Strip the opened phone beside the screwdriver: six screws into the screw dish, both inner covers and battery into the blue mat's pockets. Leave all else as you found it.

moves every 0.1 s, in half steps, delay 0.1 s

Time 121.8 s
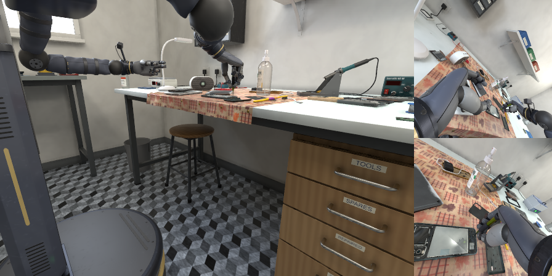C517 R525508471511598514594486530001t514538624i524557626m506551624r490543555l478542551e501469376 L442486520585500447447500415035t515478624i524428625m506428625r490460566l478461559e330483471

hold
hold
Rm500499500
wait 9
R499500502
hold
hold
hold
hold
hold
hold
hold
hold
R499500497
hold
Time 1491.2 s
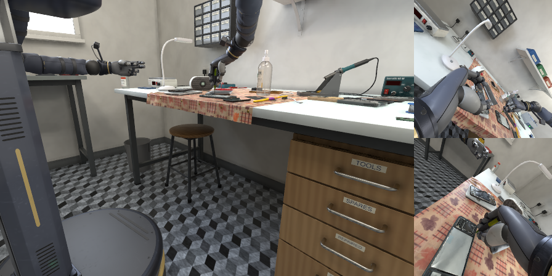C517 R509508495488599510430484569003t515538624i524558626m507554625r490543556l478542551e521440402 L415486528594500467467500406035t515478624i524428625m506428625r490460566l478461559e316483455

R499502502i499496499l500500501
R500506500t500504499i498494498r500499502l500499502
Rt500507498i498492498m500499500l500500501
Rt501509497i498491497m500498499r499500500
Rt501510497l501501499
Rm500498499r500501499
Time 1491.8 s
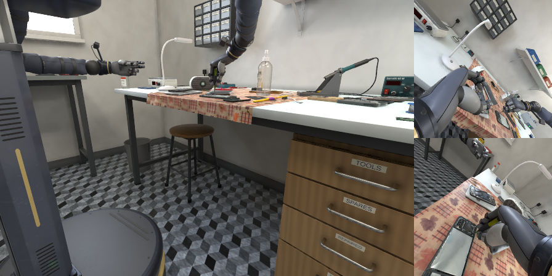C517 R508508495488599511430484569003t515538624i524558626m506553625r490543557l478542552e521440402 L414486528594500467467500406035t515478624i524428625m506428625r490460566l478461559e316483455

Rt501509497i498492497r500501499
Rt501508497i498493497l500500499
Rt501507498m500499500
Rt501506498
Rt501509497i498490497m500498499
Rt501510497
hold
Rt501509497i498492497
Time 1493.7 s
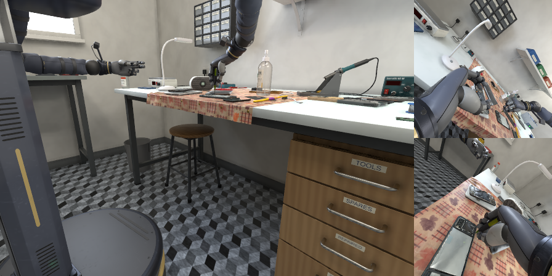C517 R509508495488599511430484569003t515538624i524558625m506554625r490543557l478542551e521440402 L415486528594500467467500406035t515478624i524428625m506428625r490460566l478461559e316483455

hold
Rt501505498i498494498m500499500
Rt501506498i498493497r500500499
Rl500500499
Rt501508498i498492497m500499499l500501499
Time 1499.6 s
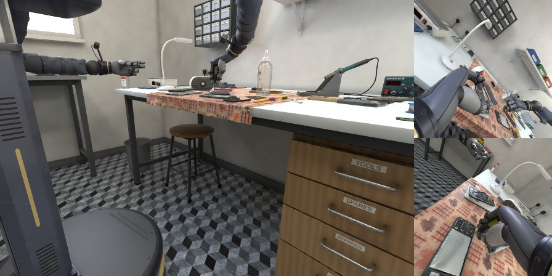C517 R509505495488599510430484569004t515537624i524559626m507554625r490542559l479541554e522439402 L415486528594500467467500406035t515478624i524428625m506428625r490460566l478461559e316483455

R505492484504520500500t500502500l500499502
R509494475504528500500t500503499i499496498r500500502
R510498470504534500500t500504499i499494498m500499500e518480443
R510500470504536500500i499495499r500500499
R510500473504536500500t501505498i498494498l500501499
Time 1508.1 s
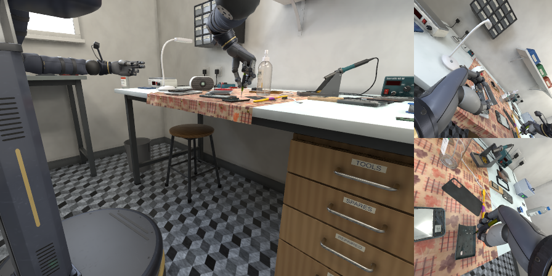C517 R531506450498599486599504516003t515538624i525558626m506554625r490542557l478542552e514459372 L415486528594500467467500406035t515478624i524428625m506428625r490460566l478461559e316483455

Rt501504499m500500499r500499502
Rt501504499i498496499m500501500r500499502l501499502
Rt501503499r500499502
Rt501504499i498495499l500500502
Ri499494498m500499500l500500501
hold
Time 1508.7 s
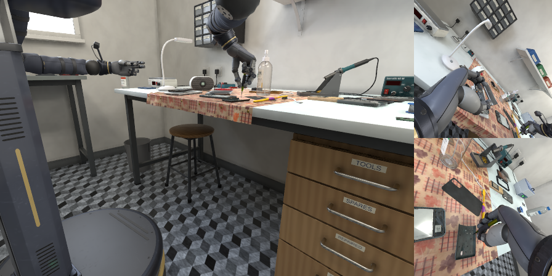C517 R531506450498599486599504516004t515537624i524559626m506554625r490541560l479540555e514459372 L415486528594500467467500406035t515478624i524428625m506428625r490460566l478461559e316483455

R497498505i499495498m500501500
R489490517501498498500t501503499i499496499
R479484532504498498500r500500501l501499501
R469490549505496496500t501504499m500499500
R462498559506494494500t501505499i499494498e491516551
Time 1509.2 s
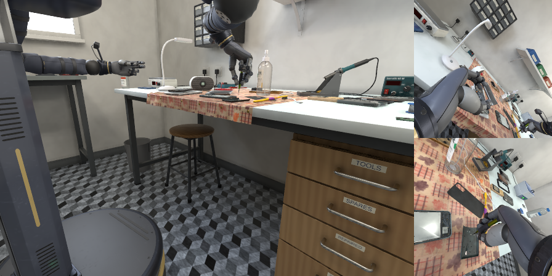C517 R528504455500599488599502517004t515537624i524559626m506554625r490541561l479540555e513460375 L415486528594500467467500406035t515478624i524428625m506428625r490460566l478461559e316483455

R461500565507494493500r500500499l500501499e488516556
R462500563507494493500t501504499i499495498e482516557
R460500562506494494500t501503499i499496499m500501500e479514555
R459500564506494494500r500500501e478514557
R459500564507494493500t500502499i499497499l500499501e476512556
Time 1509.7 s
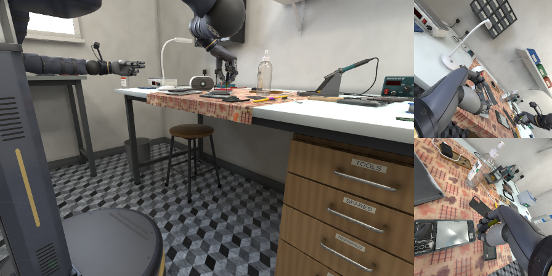C517 R517504473506600493597495523004t515537625i525558626m506554625r490541560l479541555e509465390 L415486528594500467467500406035t515478624i524428625m506428625r490460566l478461559e316483455

R459500564507494493500r500500502l500499502e475510553
R460500562508494495500e475506553
R460500562508494495500t501505499i498494498m500499500
R462498563507494493500t502509498i498493498m500497499r500500499l501501499
R462502559506494494500t502510497i498492497r500500497l501501498
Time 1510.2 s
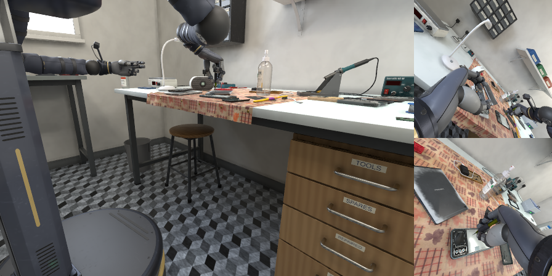C517 R506504491512599500595488527004t515537624i524558626m506554625r490541562l478540556e502467406 L415486528594500467467500406035t515478624i524428625m506428625r490460566l478461559e316483455

R469506549505496496500t501508498i499494498
R479512532505498496500t501505498m500499500r500500497l500500498
R490516515t501504499i499495498m501500500r500501498l500501498
R498514503t501503499i499496499r500501500l500500499
R498508499m500501500l500500501
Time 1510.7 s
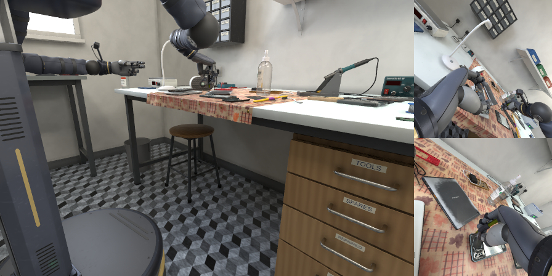C517 R500507501516599504594484529004t515537624i524558626m506554625r490542558l479541553e495468415 L415486528594500467467500406035t515478624i524428625m506428625r490460566l478461559e316483455

Rt501503499r500499502l500499502
Rt500502499i499497499r500499503l500499502
R501500498l501499502
Rt500504499i498495498m500499500
Rt501507498i498493497m500498499r499500500
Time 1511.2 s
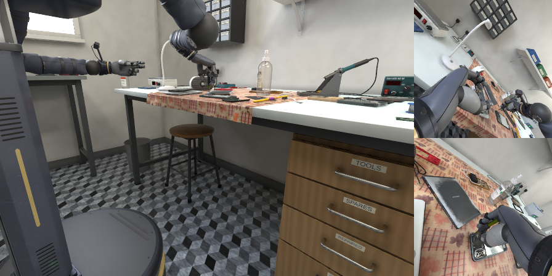C517 R500508501516599505594484529005t515537624i524558626m506554625r490541562l479540556e495469414 L415486528594500467467500406035t515478624i524428625m506428625r490460566l478461559e316483455

Rt502511497i498491497m500497499r499501498l500501498
Rr500500497
Rt502511497
Rt501509497i498493497r500501497l500501498
Rt501507498i499494498m500499499r500501497l500501498
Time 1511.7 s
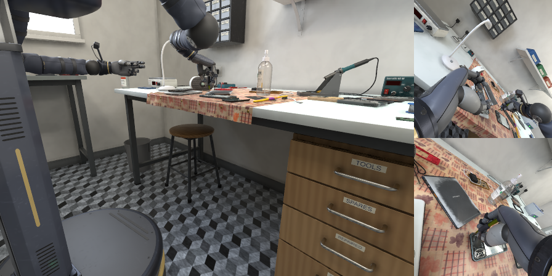C517 R500508501516599504594484529003t515538624i524558626m506553625r490541559l479540554e495469414 L415486528594500467467500406035t515478624i524428625m506428625r490460566l478461559e316483455

Rt501505499i499495498m500500499r500501498
Rt501504499m500501500r499500500
Rr500500502l501499501
Rl501499502
R500500500500494500500m500499500r500500502
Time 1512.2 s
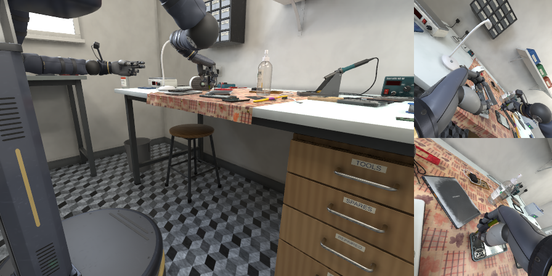C517 R500508501516599504594484529004t515537624i524558626m506554625r490542558l479541553e495469414 L415486528594500467467500406035t515478624i524428625m506428625r490460566l478461559e316483455

R499500497500486500500
R500502496500486500500
R502502497500492500500
R500502500t501504499
Ri499495499l500500501
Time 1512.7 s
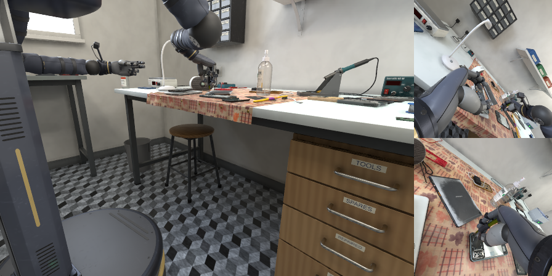C517 R501508500515599506591484537004t515537624i524558626m506554625r490542560l479540554e497469412 L415486528594500467467500406035t515478624i524428625m506428625r490460566l478461559e316483455

Rr500500501
Rt501503499i499496499
Rt501502499m500501500r500499501
Ri499497499r500499501l501499501
Rr500499502
Rt501505499i498494498m500499500r500500501
Rt501509497i498492497m500497499r500501499l500501499
Rt501511497i498491497m500496499r500500497l500501498
Rt502510497i498492497m500497499r500500497
Rt502508498i498493498m500498499r500501497l500501498
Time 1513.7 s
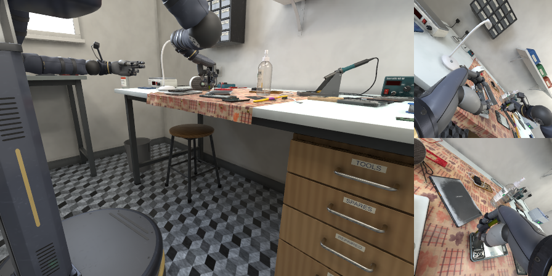C517 R501508501515599506591483537003t515538624i524558626m506553625r490541561l479540555e497469412 L415486528594500467467500406035t515478624i524428625m506428625r490460566l478461559e316483455

Rt502506498i499494498m500499499r500501497l500501498
Rt501505499i499495498m501500500
Rt501504499m500501500r499500500
Rr500500502l501499501
R500504500t501503499i499495499l501499502
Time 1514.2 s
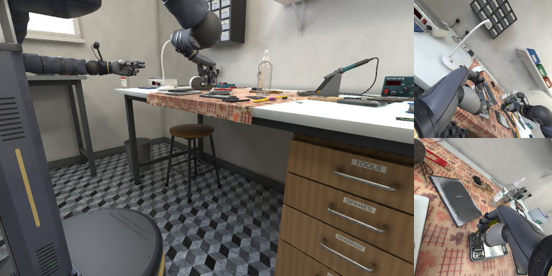C517 R501508501515599506591484537004t515537624i524558626m506554625r490542557l478541552e497469412 L415486528594500467467500406035t515478624i524428625m506428625r490460566l478461559e316483455

R500506500t501505499i498494498m500499500r500500502
Rt501506498i498493498
Ri498494498r500500499l500500499
Rt502505499
hold
R501506498i499494498
Rt501504499i499495498l500500501
Rt501503499i499496499m500501500r500500501
Rt501502499r500500502l500500502
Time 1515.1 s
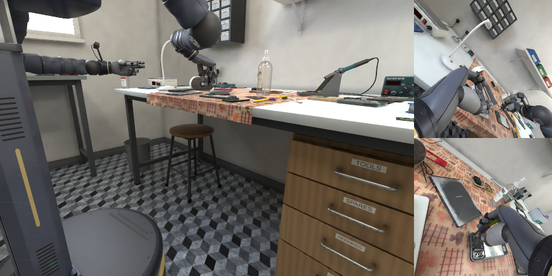C517 R500508501516599506591483537004t515537625i524559626m506554625r490542559l478540554e497469412 L414486528594500467467500406035t515478624i524428625m506428625r490460566l478461559e316483455

Rr500499503l501500502
Rt501503499
Rt501506499i499493498m500499500
Rt501509497i499492497m500497499r500501498l500500499
Rr500500497l500500498
Rt501505498i499495498m500499500r500500497
R500504500r499501498l500501498
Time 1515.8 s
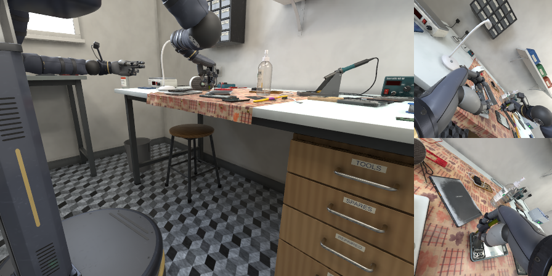C517 R501508500516599506591483537003t515538624i525558626m506553625r490541559l479540554e497469411 L414486528594500467467500406035t515478624i524428625m506428625r490460566l478461559e316483455

R500500500t502506499i498493498e506494502
Rt502509498i498492497m500498499
R503500499r500501499l500500499
Rt501507498i498494498m500499500r500501498
Rt501505498i498495498m501500500r500500499
R502502501t501504499i499496499m500501501r500499501l501500501
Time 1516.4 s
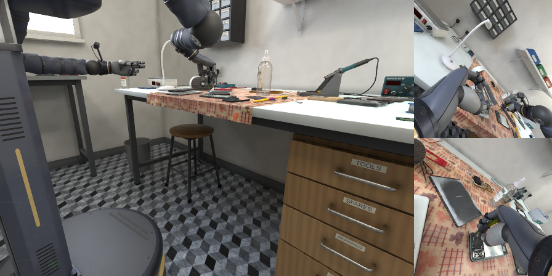C517 R501508500515599506591484537003t515537624i524558626m506553625r490543557l478541552e498468412 L415486528594500467467500406035t515478624i524428625m506428625r490460566l478461559e316483456

R502506501t501503499m500501500r500499502l501499502
R500506500r500499503l501499503
Rt501503499i499497499r500499503
Ri499496499l500500502
Rt501504499i499495498
Rt501506499i498494498m500499500
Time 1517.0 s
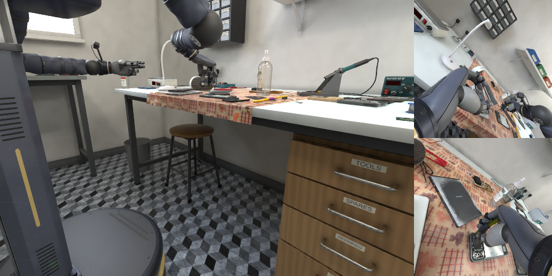C517 R501508501515599506591483537004t515537624i524558626m506554625r490541561l478540555e498468412 L414486528594500467467500406035t515478624i524428625m506428625r490460566l478461559e316483455

Rt502507498r500501499l500500499
Rr500501498l501501498
R501506498t502505498i499495498
Rt501504499m500501500
hold
Rt502507498i499493498m500499500
Rt502510497i498492497m500498499r500501499l500500499
Rr500501498l500500498
Rt502508498i498493498r500501498
R500504500m500499500r500501498
R500500500l500501499
Rt502507498i499493498
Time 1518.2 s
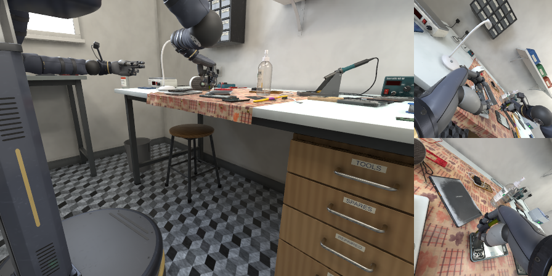C517 R501508501515599506591483537003t515538624i524558626m506553625r490543557l478541552e498468412 L414486528594500467467500406035t515478624i524428625m506428625r490460566l478461559e316483455

R503500499t502505498i499494498m501500500
Rt501504499i499495498m501501500r500499501l501499501
Rt501503499i499496498r500499502l501499502
R500502500i499496499r500498503l501498503
R500506500t501504499r500499503l500499503
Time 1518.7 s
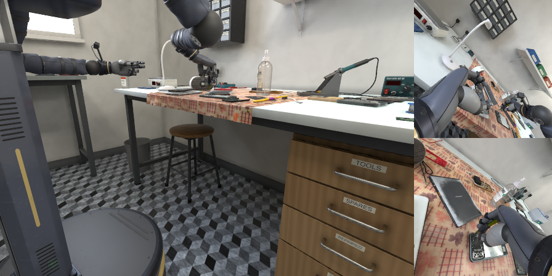C517 R501508500515599506591484537004t515537624i524558626m507554625r490542558l479541552e498468412 L415486528594500467467500406035t515478624i524428625m506428625r490460566l478461559e316483456

Rt501506498i498494498m500499500
R500506500r499500500l500501500
Ri499495498
Rr500500499
Rt502508498i499493498r500500499l500500499
Rr500501498l500500498
Rr500501498
Rt501507498i498494498r500501498
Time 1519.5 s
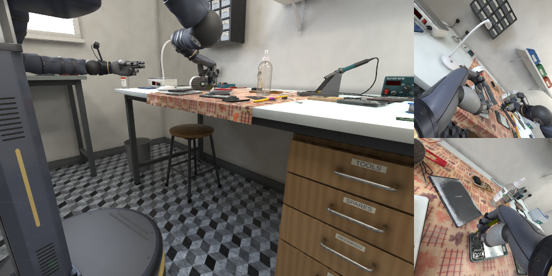C517 R501508500516599506591483537003t515537624i525558626m507553625r490542558l478541553e498468412 L414486528594500467467500406035t515478624i524428625m506428625r490460566l478461559e316483455

Rt501505499i498495498
Rt501504499i498496498m500501500r500500501l501500501
Rt501503499i499496499r500499502l501500502
Ri499496499r500499503l501499502
Rt501505498i499494498l500499502
Rt501507498i498493498m500499500
R500504500t502508498r500500499l500501499
R500500500t502511497i498492497m500498499r500501497l501501498
R500500500t502510497i499493497
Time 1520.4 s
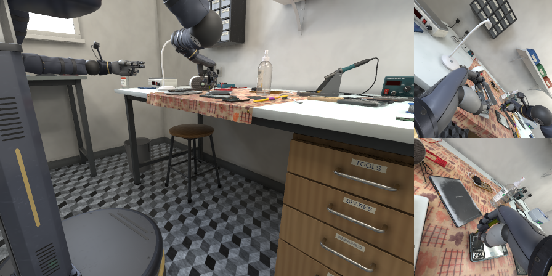C517 R501508501516599506591483537003t515537624i524558626m506553625r490541560l478540555e498468412 L414486528594500467467500406035t515478624i524428625m506428625r490460566l478461559e316483455

R500500500t502508498i499494498m500499500r500501497l500501498
Rt502506498
Rm500500501r499500500
R500502500t501504499i499495498r500500501l501499501
R500506500t501503499m500501500r500499502l501499502
Ri499496499r500499503l501499502
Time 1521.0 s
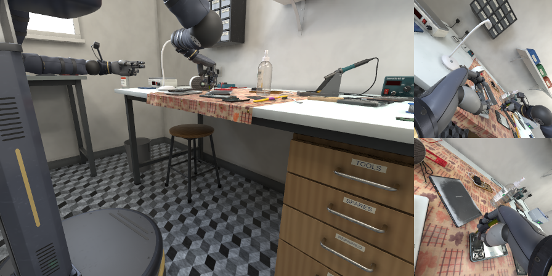C517 R501508501515599506591484537003t515537624i524558626m506553626r490542557l478541552e498468412 L415486528594500467467500406035t515478624i524428625m506428625r490460566l478461559e316483456

R500506500t501503499i499497499r500499503l500499503
Rt501505499i498495499
Rt501507498i498493497m500499499l500500501
Rt501508498i498493498m500498499r500501498l500501498
Rt501507498i499494498m500499500
Rt502508498i499493498m500499500r500501497
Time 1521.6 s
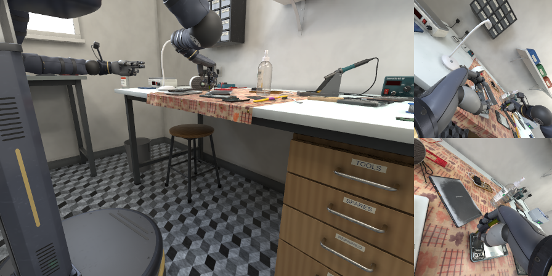C517 R501508501516599506591483537003t515537624i524558626m506553625r490542560l478540554e498468412 L414486528594500467467500406035t515478624i524428625m506428625r490460566l478461559e316483455

Rt502507498i499494498l501501498
Rt502506499
Rt501504499i498495498m500501500l501500500
Rt501503499i499496499r500499501l500499502
Rr500499503
Rt501503499i499497499r500499503l500499503
Rt501504499i499496498
R501512498t501505499i499495498
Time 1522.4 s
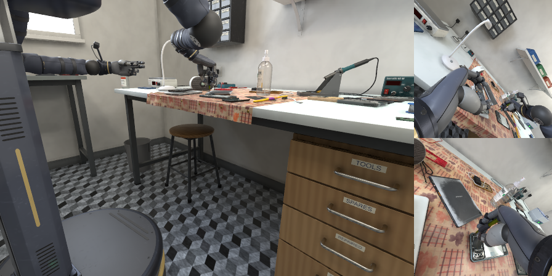C517 R501508501516599506591483537004t515537624i524558626m506554625r490541560l478540554e498468412 L414486528594500467467500406035t515478624i524428625m506428625r490460566l478461559e316483455

R501520498t501506498i499494498m500499500l501500500
R500522496t502509498i498493498m500498500r500501498l500501498
Ri498493498r500500497
Ri498493498r500501497l500501498
Rt502506498i499494498m500500499l500501498
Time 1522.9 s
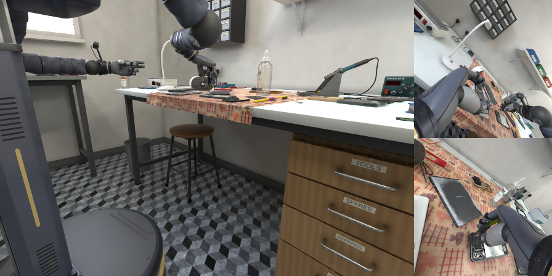C517 R501508500516598507591483537003t515538624i524558626m506553625r490542559l478541554e498469411 L414486527594500467467500406035t515478624i524428625m506428625r490460566l478461559e316483455

Rt500505498i499496499m500499499
Rt500504499r500500501l501500500
Rt500503499i499497499m500499500r500499502l501499502
Rr500499503
Rt501503499l500499502
Rr500500502l500499502
Rt501504499i499496499
Rt501505499
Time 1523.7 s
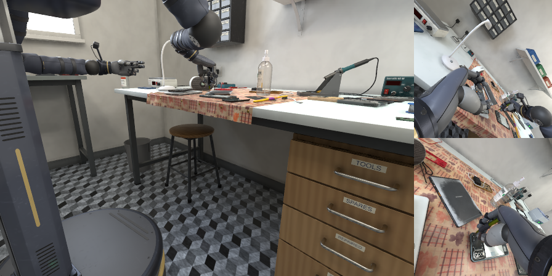C517 R501508500516598507591482537004t515537624i524558626m506553625r490541561l479540556e498469411 L414486527594500467467500406035t515478624i524428625m506428625r490460566l478461559e316483455

Rr499500499l500500499
hold
Rt501504499
Rl501500500
Rt502509497i499494498m500498499r500500501
Rt502515495i498491497m500495498r500500499l501501500
Rt503519493i497489496m500493496r500501498l500501498
hold
R502520497497496501500i498488496r500501497l500501498
R502520497497492501500m499494497l500501498
R502520497496490502500r500501498
R502520497496486502500
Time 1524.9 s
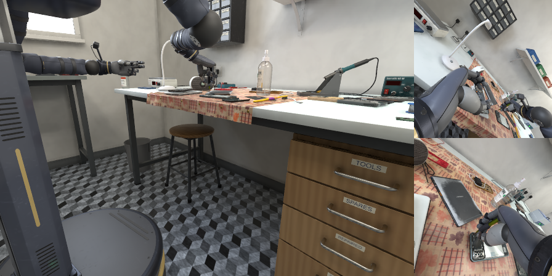C517 R501508500516598507590482540001t515539624i525558626m506551624r490542557l478541552e498468410 L414486527594500467467500406035t515478624i524428625m506428625r490460566l478461559e316483455

R502520497497482501500t502518493i496488495m500498500r500501499l500500499
R503520495497480501500
R503520495497476501500
R503520495497474501500
R505520496497472501500i497486495m500501500e523488472
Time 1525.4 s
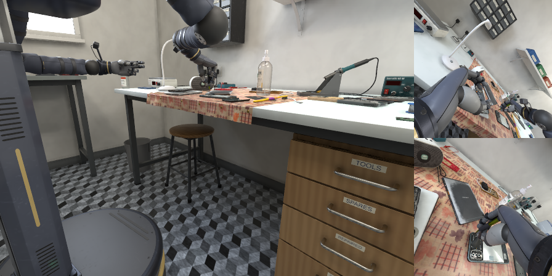C517 R501508500515598510582482555000t516539624i524559626m506548623r490543556l478542551e502467406 L414486527594500467467500406035t515478624i524428625m506428625r490460566l478461559e316483455

R505520496497470501500e526484471
R505520496497468501500
R505520496496468502500
R505520496498468503500
R505520496499468502500t499518493i498485494m500502501
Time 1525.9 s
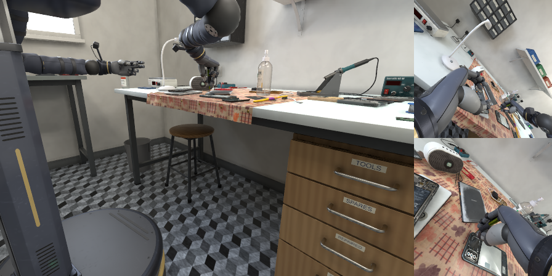C517 R501508500512598513563483576000t517539624i523560626m506548623r490543556l478542551e509463399 L414486527594500467467500406035t515478624i524428625m506428625r490460566l478461559e316483455

R505520496497468501500
R506520499497468501500
R506520499497470501500t497517493i497485494m501503502
R506520499497472501500
R506520499498474499500
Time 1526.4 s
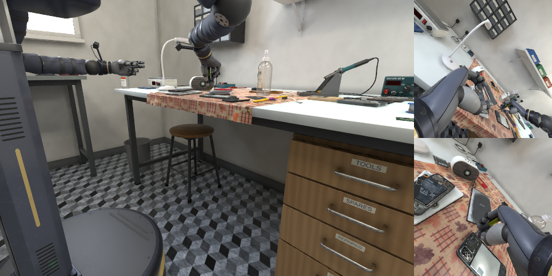C517 R501508500507599516538483591000t517540624i524558626m505547622r490543556l478542551e514458393 L414486527594500467467500406035t515478624i524428625m506428625r490460566l478461559e316483455

R506520499498476499500m501505503e514480493
R504520498497478501500
R504520498497482501500
R503520499499486502500t496517493
R503520499499488502500
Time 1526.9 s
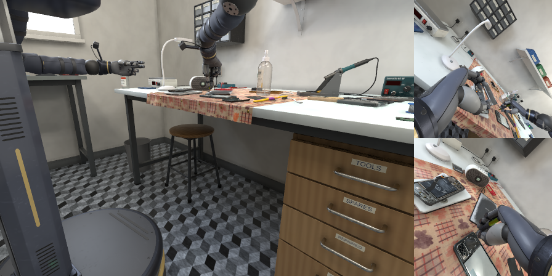C517 R501508500504598517518483597000t518540624i524558626m506547623r490543556l478542551e518452392 L414486527594500467467500406035t515478624i524428625m506428625r490460566l478461559e316483455

R503520499
hold
Rt495517493m501506503
hold
hold
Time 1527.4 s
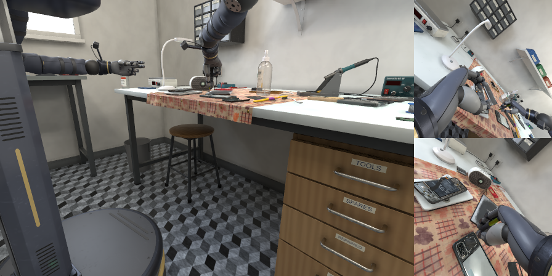C517 R501508500503598517513482598000t517540624i524558626m506547623r490543556l478542551e519451391 L414486527594500467467500406035t515478624i524428625m506428625r490460566l478461559e316483455

hold
hold
hold
hold
R503520499497490501500
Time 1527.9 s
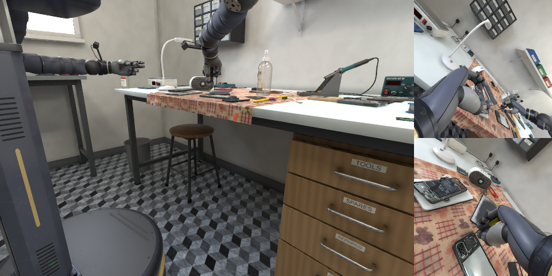C517 R501508500503598517513482598000t516540624i525558626m506548623r490543556l478542551e519451391 L414486527594500467467500406035t515478624i524428625m506428625r490460566l478461559e316483455

R503520499497482501500t497518492i496484494
R503520499498482499500
R503520499498482499500
R503520499497480501500t500517493i497485494m500503502
R503522499497480501500
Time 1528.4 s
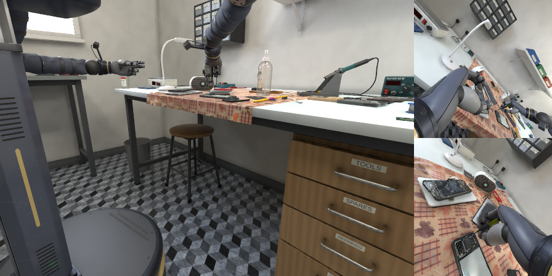C517 R502508500501598518500482598000t513541623i524558626m506549624r490543556l478542551e521447392 L414486527594500467467500406035t515478624i524428625m506428625r490460566l478461559e316483455

R503522499497480501500
R504520498497480501500
R504520498497482501500t504516493i496486494m501501500
R503520499497482501500
R501520498497480501500
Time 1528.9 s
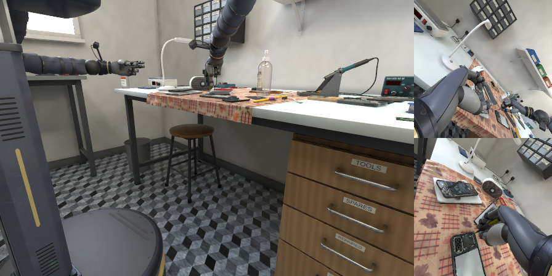C517 R502509500498598517482483597000t511541623i525557626m506550624r490543556l478542551e523441394 L414486527594500467467500406035t515478624i524428625m506428625r490460566l478461559e316483455

R501520498497482501500
R501520498497488501500
Rt504517494
hold
hold
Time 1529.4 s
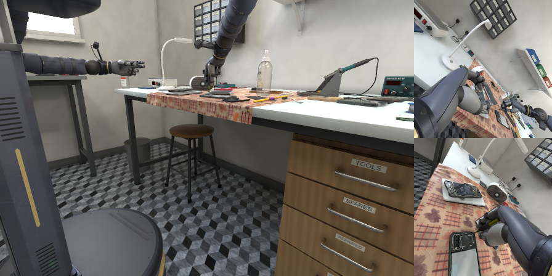C517 R502509500496598517470483594000t512541623i526557626m506550624r490543556l478542551e523439396 L414486527594500467467500406035t515478624i524428625m506428625r490460566l478461559e316483455

Rt505517493i495485493
hold
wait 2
Rt503509497i497492497
Rt500500501i500499500
R498516499t500499500i500501500m500501500e500498504
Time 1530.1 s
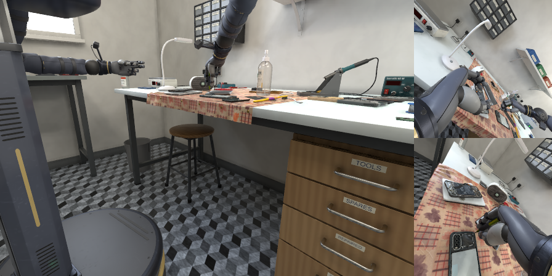C517 R502509500496598517470483594000t512541623i525557626m506550624r490543556l478542551e523439396 L414486527594500467467500406035t515478624i524428625m506428625r490460566l478461559e316483455

R496508500
R496502500
R496498500
R496498500i499498499
R494498498i499497499
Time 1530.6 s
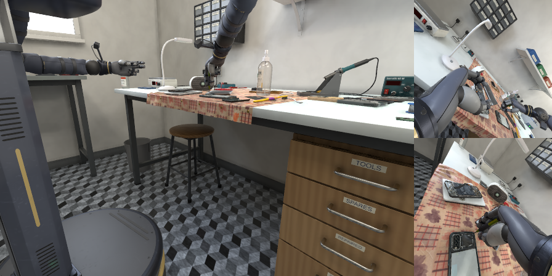C517 R502508500496599516470484594001t512539624i526560626m506551624r490543556l478542551e524438396 L415486528594500467467500406035t515478624i524428625m506428625r490460566l478461559e316483455

hold
Ri499496499
R500500500
Rm500501500
Rt500502500i499496499
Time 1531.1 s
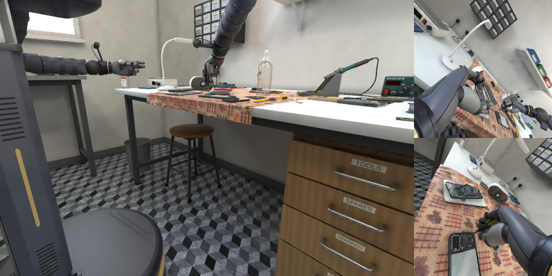C517 R501508500495599516470484594001t512539624i526560626m506551624r490543556l478542551e524438396 L415486528594500467467500406035t515478624i524428625m506428625r490460566l478461559e316483455

hold
Rt500503499i499495499
Ri498495499m501501501
hold
Ri498495498
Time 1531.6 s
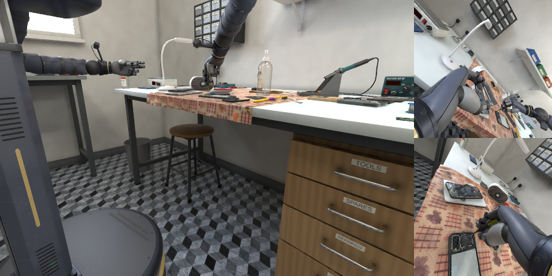C517 R501508500495599516470484594001t512539624i526559626m506552624r490543556l478542551e524438396 L415486528594500467467500406035t515478624i524428625m506428625r490460566l478461559e316483455

hold
Rt501503499
Rt501504499i498494498
Rm500501500
hold
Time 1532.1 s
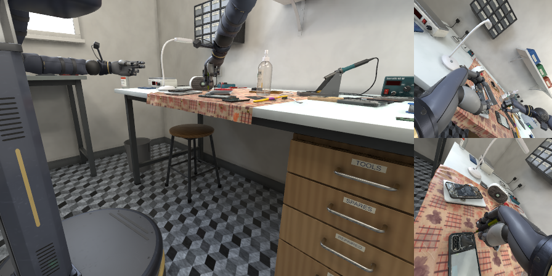C517 R501508500495599516470484594001t512539624i526559626m507551624r490543556l478542551e524438396 L415486528594500467467500406035t515478624i524428625m506428625r490460566l478461559e316483455

R500498500
R500496500m500501501
R500494500500506500500t500504499i498493498
R498494499500516500500m499500501
R496498500500524500500t500505498
R496500500498528499500t501505498i498493497
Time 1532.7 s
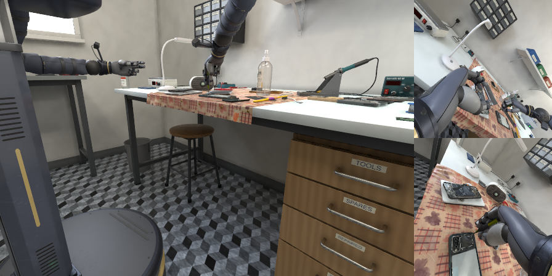C517 R501507500496599516476484596001t512539624i526559626m506551624r490543556l478542551e524437396 L415486528594500467467500406035t515478624i524428625m506428625r490460566l478461559e316483455

R494500501498532499500m500501500
R496500502500534500500
R497500501500534500500t502506498
R497502501498532499500
R496502502499532497500
